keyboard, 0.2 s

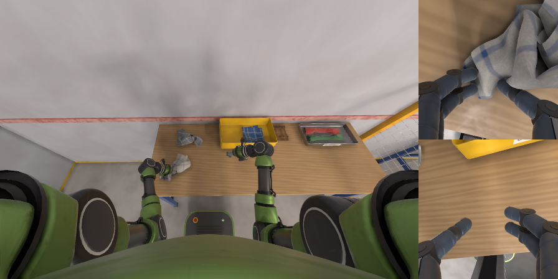R 159 776 360, -9 97 24, 99 11 -8, 43, tips 0 -31 146, 12 30 146, -12 30 147. L -278 962 297, -1 100 0, 97 1 24, 25, tips 0 20 143, 12 -22 145, -12 -21 145. Base. Head 0 58. Camera 978, 0 85 53, 100 0 0

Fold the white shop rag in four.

L> x23 thumb 0 -5 -1 index 0 5 -1 middle 0 5 -2
